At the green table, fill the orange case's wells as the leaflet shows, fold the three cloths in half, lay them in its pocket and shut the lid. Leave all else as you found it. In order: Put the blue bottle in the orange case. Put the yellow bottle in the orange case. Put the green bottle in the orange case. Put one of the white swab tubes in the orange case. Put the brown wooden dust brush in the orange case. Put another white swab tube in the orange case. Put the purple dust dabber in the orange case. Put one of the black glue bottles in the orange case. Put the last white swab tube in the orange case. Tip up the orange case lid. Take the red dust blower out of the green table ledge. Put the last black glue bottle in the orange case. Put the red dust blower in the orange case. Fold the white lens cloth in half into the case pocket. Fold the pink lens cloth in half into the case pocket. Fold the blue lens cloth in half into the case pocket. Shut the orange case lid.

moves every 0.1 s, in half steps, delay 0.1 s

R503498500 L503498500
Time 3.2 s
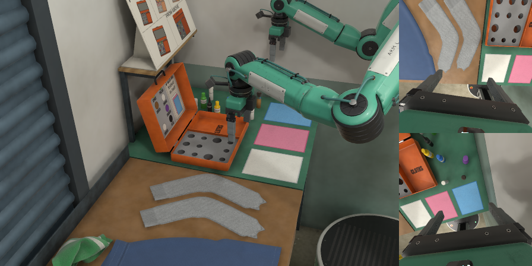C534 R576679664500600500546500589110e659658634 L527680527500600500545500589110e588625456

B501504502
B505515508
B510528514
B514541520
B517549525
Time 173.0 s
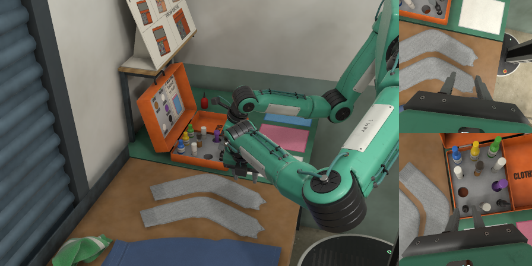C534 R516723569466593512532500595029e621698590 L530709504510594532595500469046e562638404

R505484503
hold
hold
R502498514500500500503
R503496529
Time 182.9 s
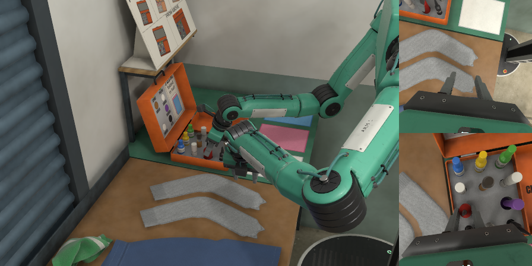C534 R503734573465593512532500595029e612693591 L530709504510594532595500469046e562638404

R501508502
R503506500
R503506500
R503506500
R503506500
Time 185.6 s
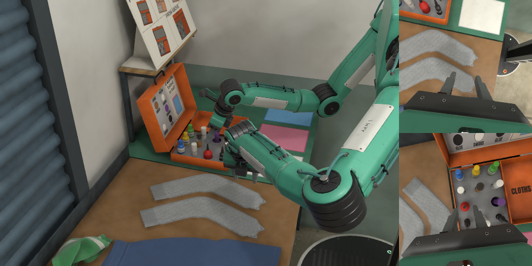C534 R504718574464593512532500595036e611692592 L530709504510594532595500469046e562638404

hold
R513498503499508498500
R525498505497516497503
R539496509495522497500
R549498511495528497500e520512502
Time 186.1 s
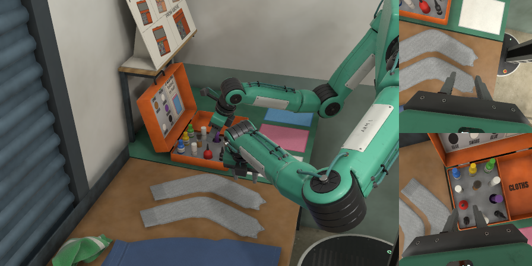C534 R507718574466593513538500593039e612693591 L530709504510594532595500469046e562638404

R553498513495532494500e519512505
R553498513495532494500e517510504
R553498510495532494500e520510499
R552498512495532494504e521510490
R553498510495532494500e522510498
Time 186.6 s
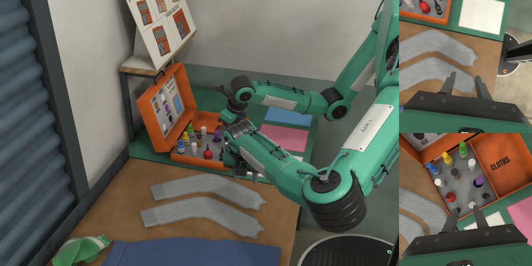C534 R522718578477596517565502576039e621698590 L530709504510594532595500469046e562638404

R553498510495532494504e518510509 L504500502
R553498513495532494500e520510502 L510504512
R552498512493532495500e522510489 L518510527502500499500
R552498509493532495500 L526516541504500499500
R553498510495532494500 L534522550504500499500
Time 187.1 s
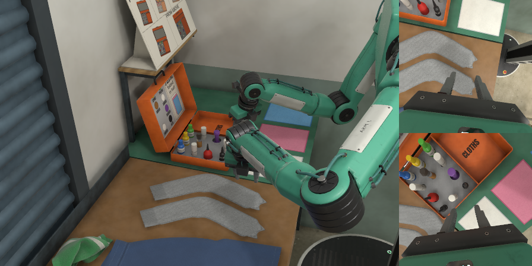C534 R534718581486597517583502555044e626700590 L532710507511594533595500469046e562640405

R552504509495532494503 L536526556506500498500
R548510507495532497500e526508491 L536526556506500498500
R542516506493532498500e527510495 L536526556504500499500
R541522505492532499500e530510496 L536524556504500499500
R539524503492532499500e534510490 L536524556504500499500
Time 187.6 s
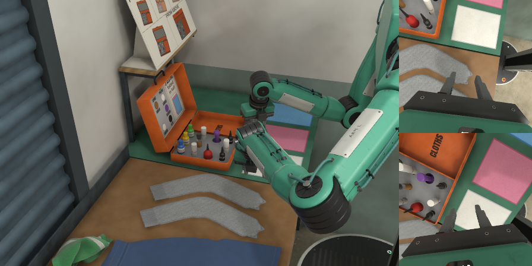C534 R547720583495599514596501527047e635703586 L540718521512592537595500469046e558650413

R539526503493532501500e536508480 L536526556507502499500
R540526501493532501500e538506476 L538526554
R540526501492532499500e535506489 L537526553504500499500
R539526503492532499500e534508503 L535526554506500498500
R538526505493530501500e537506495 L534528555506500498500
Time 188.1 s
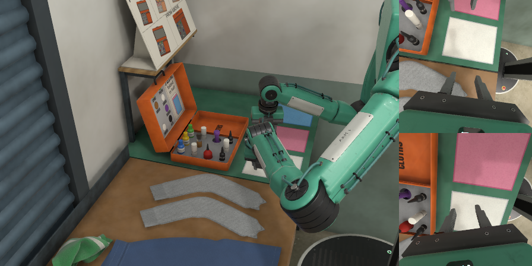C534 R557728584499600507600501496047e645706583 L549725537514590542595500468046e557660424

R538528502493530501500e537504479 L532534551
R537528500493530501500e536502472 L528540542
R531532500494522500500e533500480 L522542536
R523538499497510500500 L519538531
R514536498 L514528522
